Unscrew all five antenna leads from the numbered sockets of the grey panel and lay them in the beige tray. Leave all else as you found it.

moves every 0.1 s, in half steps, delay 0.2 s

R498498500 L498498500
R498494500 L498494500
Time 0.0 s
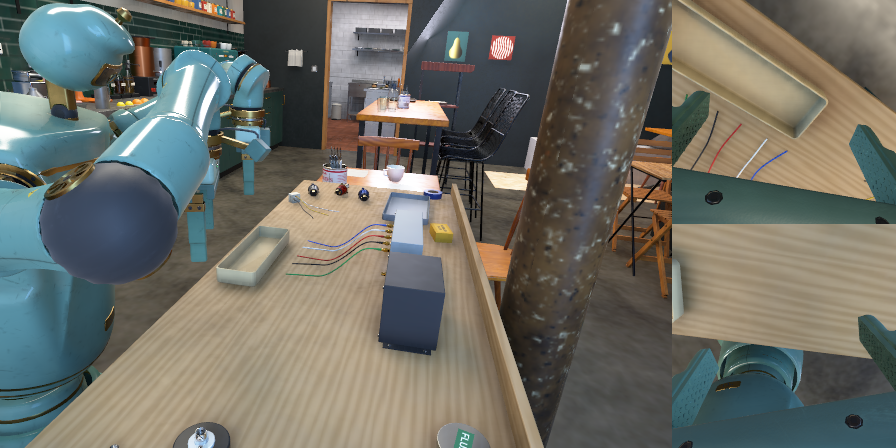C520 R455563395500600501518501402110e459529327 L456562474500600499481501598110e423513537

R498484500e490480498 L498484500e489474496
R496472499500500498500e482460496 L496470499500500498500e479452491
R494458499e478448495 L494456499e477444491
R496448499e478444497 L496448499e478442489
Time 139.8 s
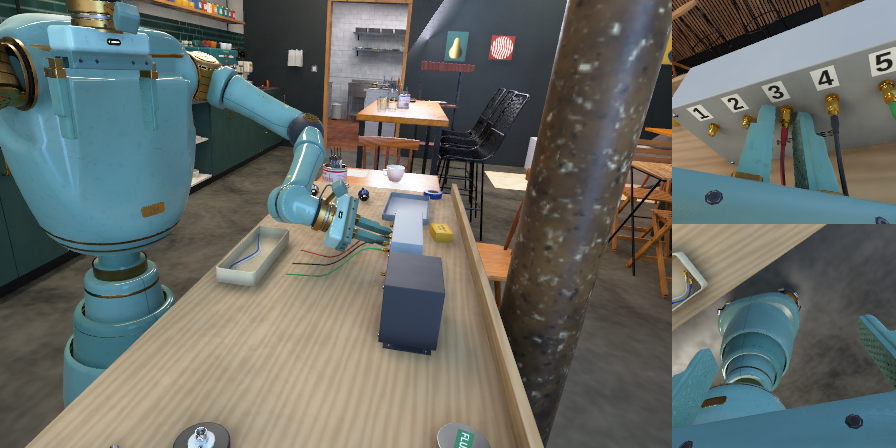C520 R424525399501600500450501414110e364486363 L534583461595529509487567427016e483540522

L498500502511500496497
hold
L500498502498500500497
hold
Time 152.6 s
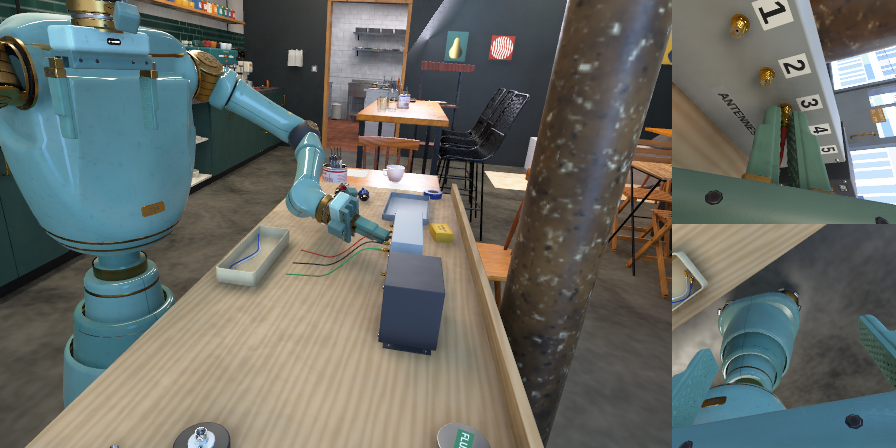C520 R424525399501600500450501414110e364485363 L534582459585516449492410457008e479550555

L494498501496500501500
hold
L496498501
hold
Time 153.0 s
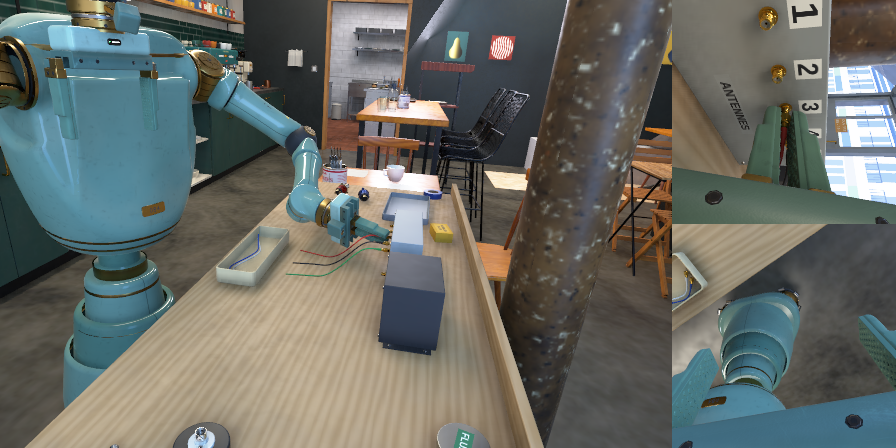C520 R424525399501600500450501414110e364485363 L533582459585513449494406467008e478551555

hold
hold
L494500501
L489498502e504496501
L485492505508500500500
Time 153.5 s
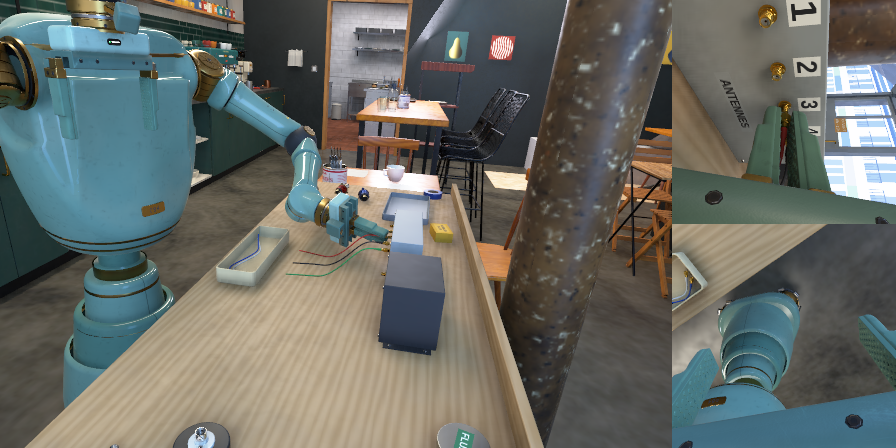C520 R424525399501600500450501414110e364485363 L533582459585513449494406467008e478551555

L481486504518500500500
L483474504543502499500
L485462505566504500500
L485448505577508504500
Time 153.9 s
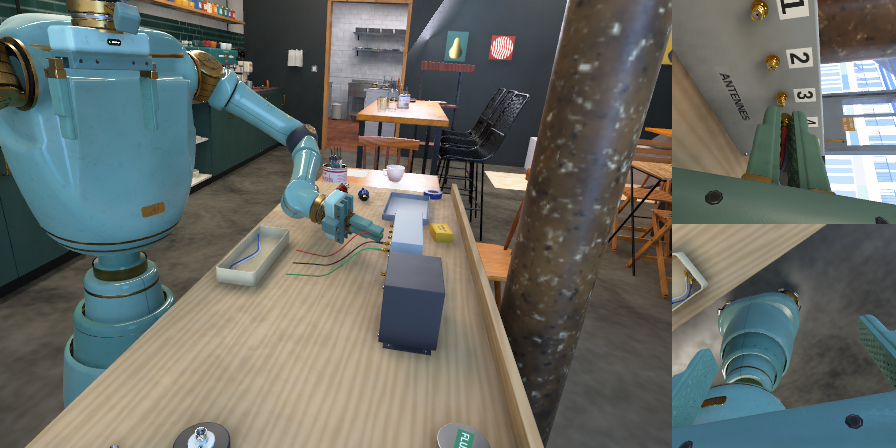C520 R424525399501600500450501414110e364486363 L530581460585516450494408461008e479550556

L480440506578514511500e537418481
L474436509574524516500
L469438510570534517500
L458448507564544516500
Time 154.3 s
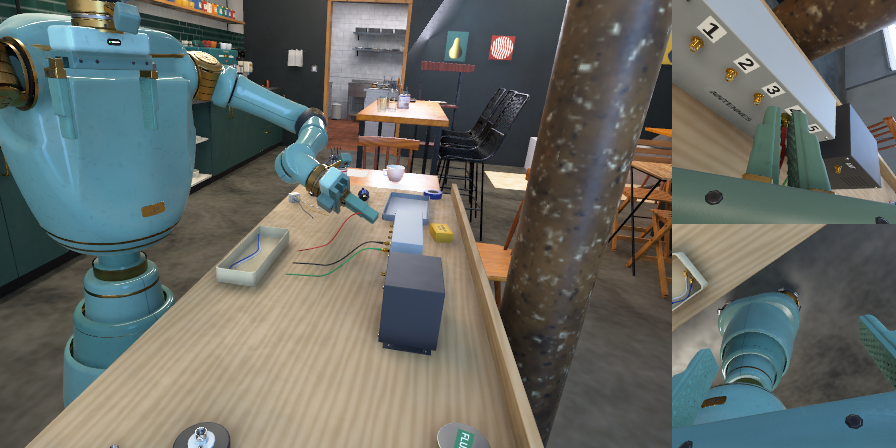C520 R424525399501600500450501414110e364485363 L526571461581543460493440421008e485536554

L446462505559552513500
L436472501549560509500
L428478495541568507500
L419484489534570503500
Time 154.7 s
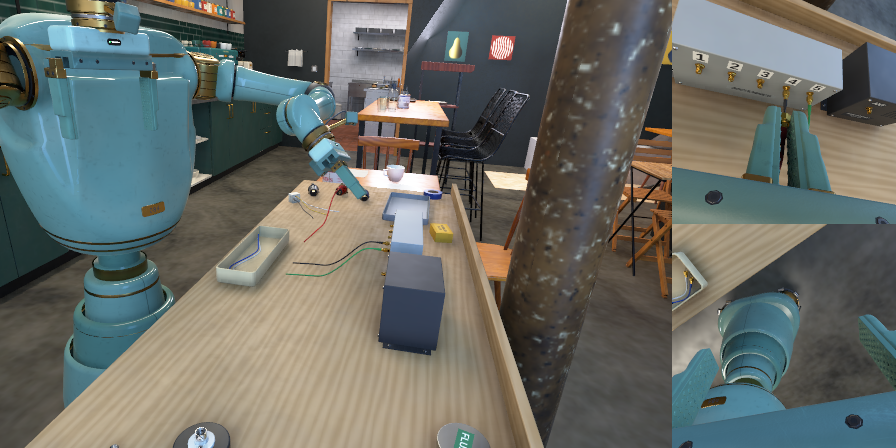C520 R424525399501600500450501414110e364485363 L517560462563569465470480407008e490520553

L410488483528574502500
L401492475520574504500
L397496468513574507500
L398500462507568506500
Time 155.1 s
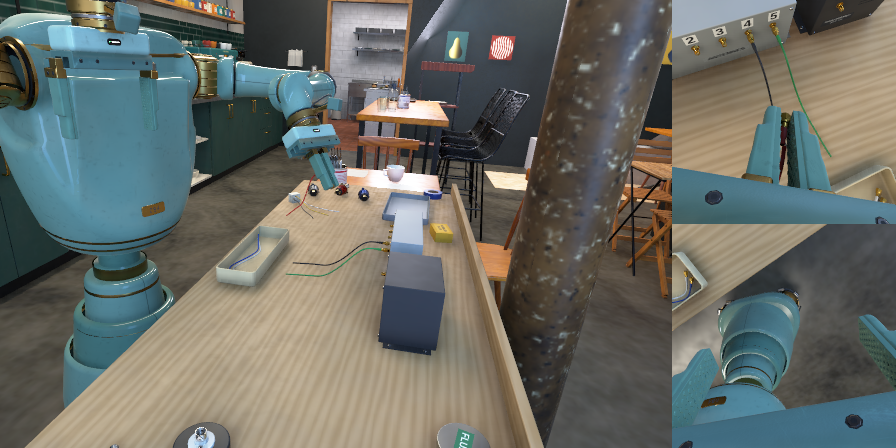C520 R424525399501600500450501414110e364485363 L500557460541581458427501432008e490513554

L403502459505560507500
L409504456504554509500
L417506456502548511500
L429506460500540510500
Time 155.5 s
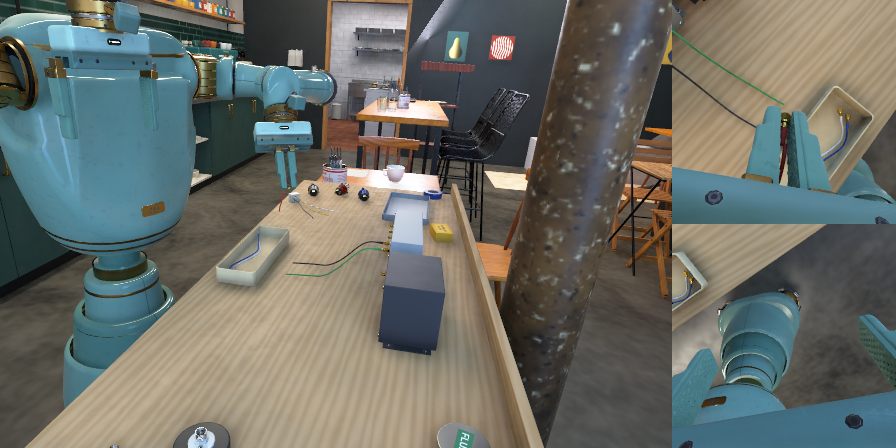C520 R424525399501600500450501414110e364485363 L478557452514585450403502475008e491513548

L442506467500532508500
L458504477501522506500
L476502487501512506500
L489500494
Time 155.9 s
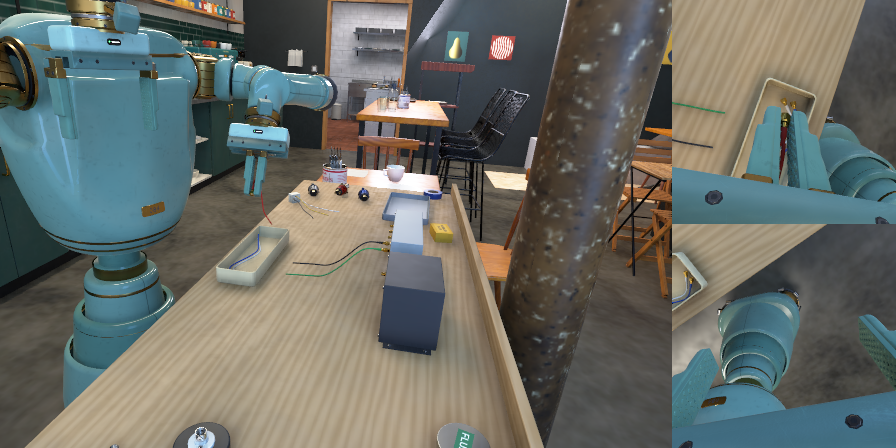C520 R424525399501600500450501414110e364485363 L463558443493587450400496506008e491516538

hold
L498498500498500500500
hold
hold
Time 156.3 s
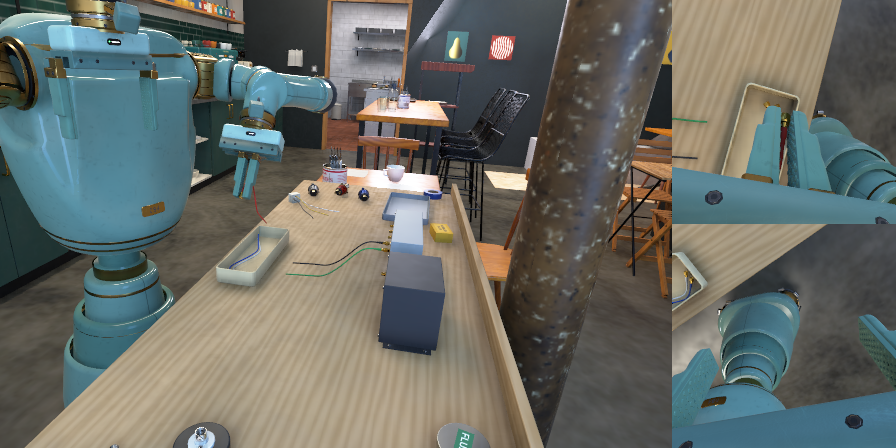C520 R424525399501600500450501414110e364485363 L460559441488586451401493512008e491517536

hold
hold
hold
hold
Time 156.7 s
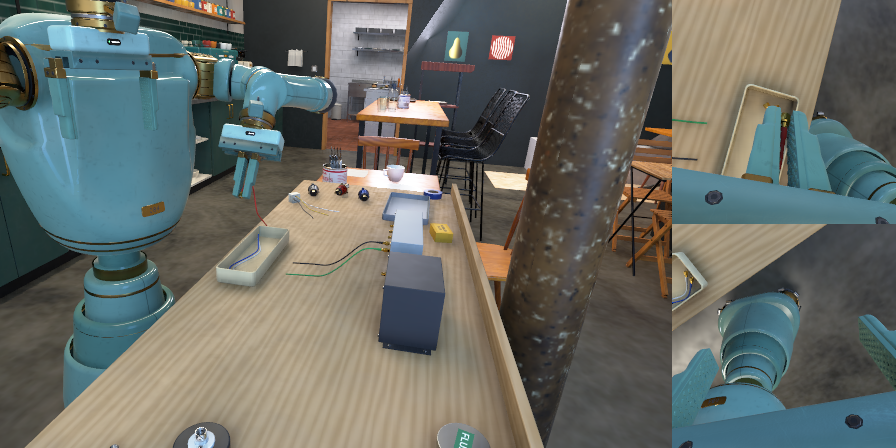C520 R424525399501600500450501414110e364485363 L460558441488586451401493512008e491517536

hold
hold
hold
hold
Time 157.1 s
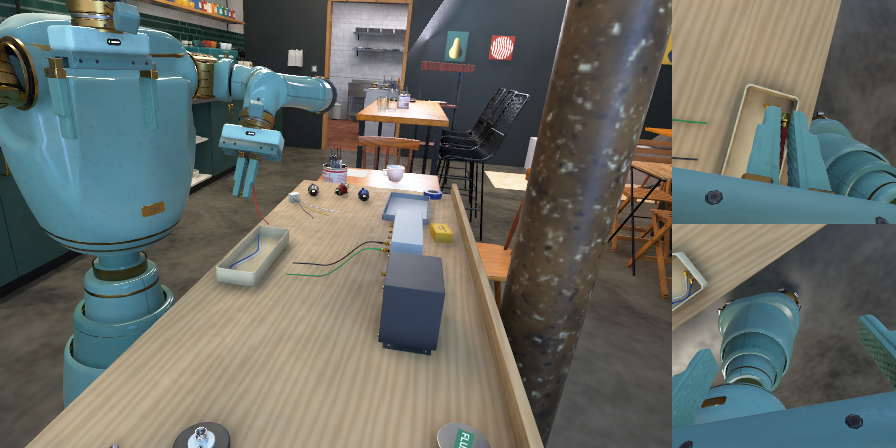C520 R424525399501600500450501414110e364485363 L460558441488586451401493512008e491517536

hold
L498510498
L499522496
L498542489500502500500
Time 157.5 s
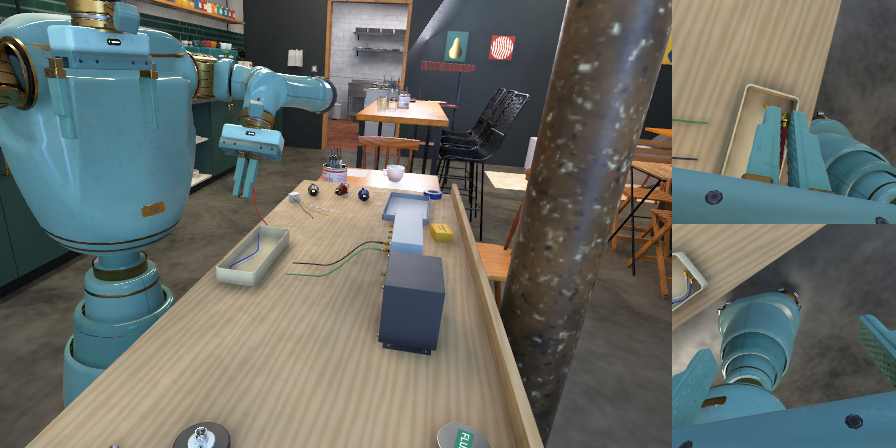C520 R424525399501600500450501414110e364485363 L460559441488586451401493512008e491517536

L497558485
L497568483
L501568486500498500500
L504566491497490497500
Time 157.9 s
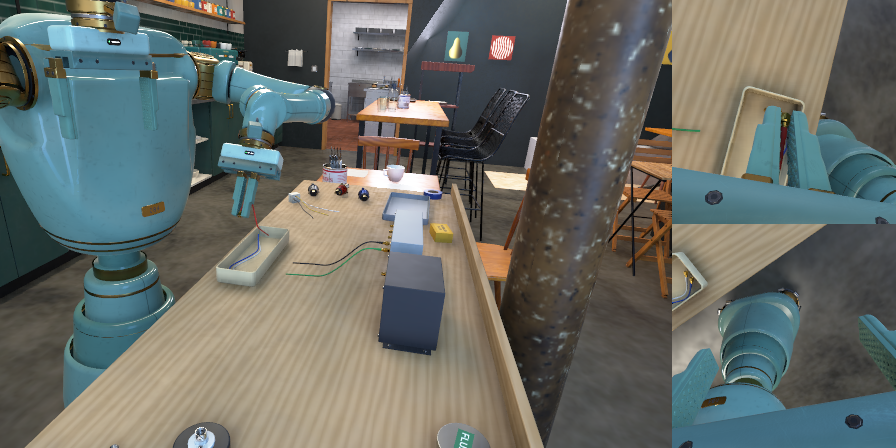C520 R424525399501600500450501414110e364485363 L460571438488586451401493513008e489526533

L508562493493480496500
L510558492489474496500
L510552494487470493500
L507548497487470493500
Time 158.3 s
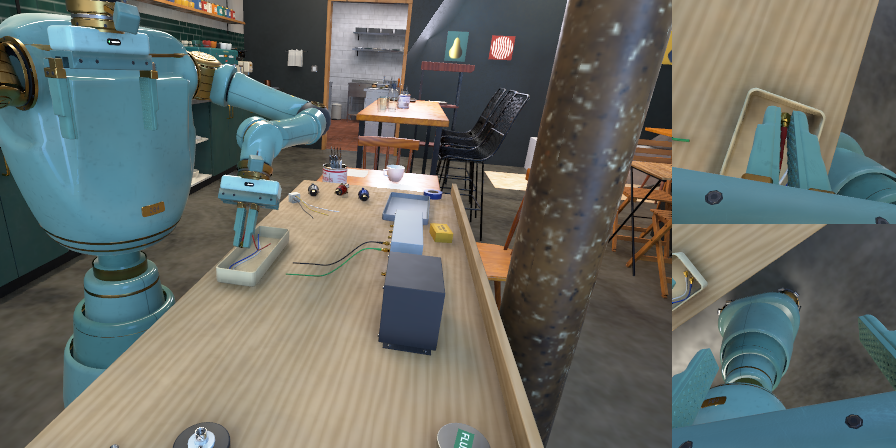C520 R424525399501600500450501414110e364485363 L461585436496584447400495501008e486536533

L502540498489472494500
L500526500493480494500
L498512500495488495508
hold
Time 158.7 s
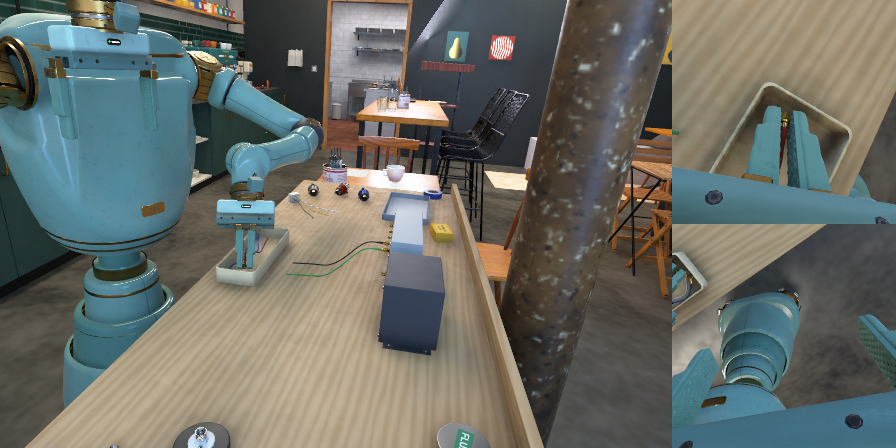C520 R424525399501600500450501414110e364485363 L462593435509581442401499483008e483544535

hold
hold
hold
L500492502
L501478504
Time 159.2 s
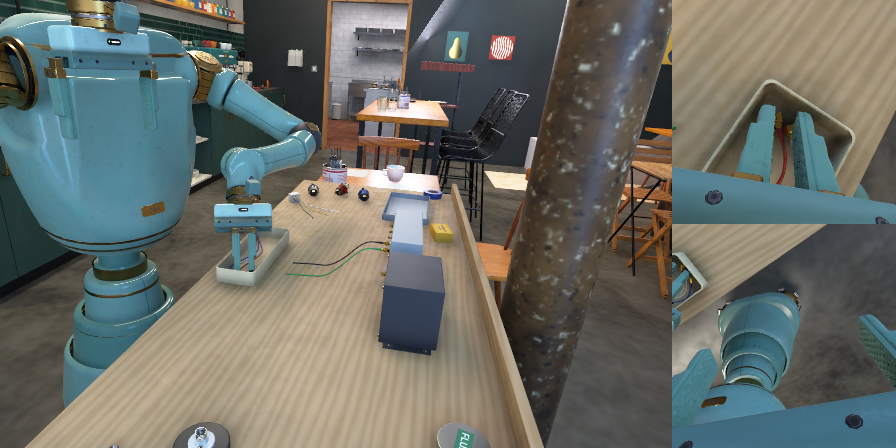C520 R424525399501600500450501414110e364485363 L462594435512580441402500480016e482546535

L504456509500496500500
L510436519500490500500
L526428530500478500500
L549430539500466500500
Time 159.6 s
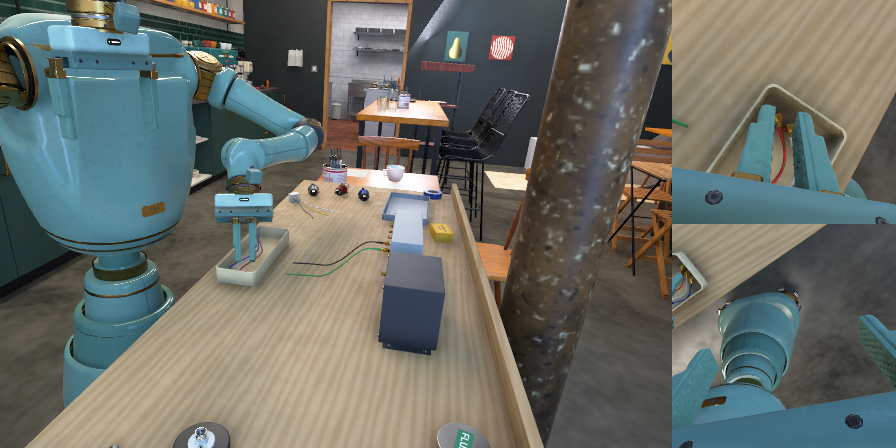C520 R424525399501600500450501414110e364486363 L463588437514580441403500478016e483544535

L576446539498456500500
L599460536497450497500
L612472532495446495500
L616478529493444492500
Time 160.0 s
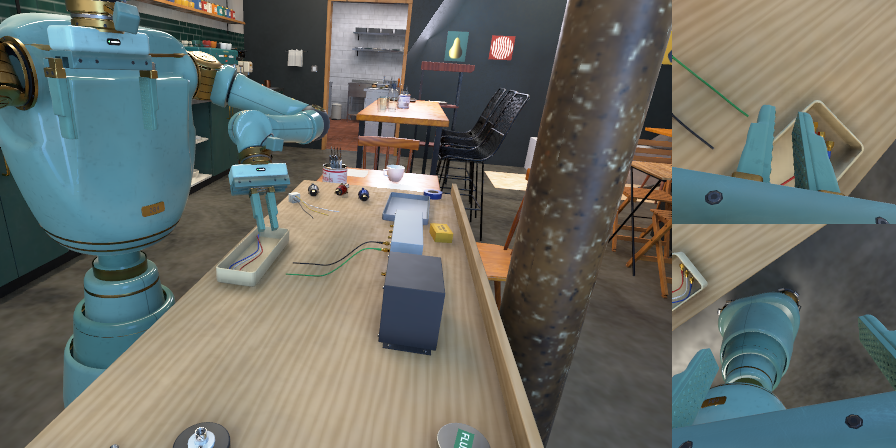C520 R424525399501600500450501414110e364485363 L475574445529579445412500453016e487536540

L620490524490440488500
L623500518489438477500
L616512513494444462500
L608522511501450449500
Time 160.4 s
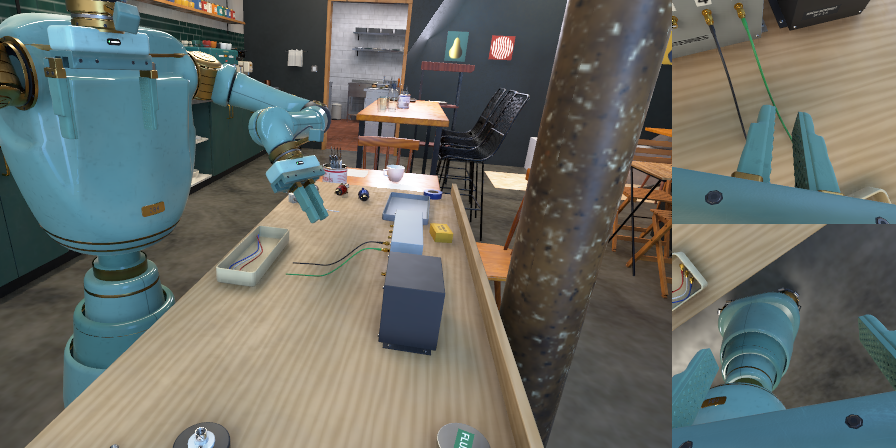C520 R424525399501600500450501414110e364485363 L501571451555573459440501420016e487533543

L593530506514460444500
L577534502530470445500
L554534497553484454500
L536534495571492464500
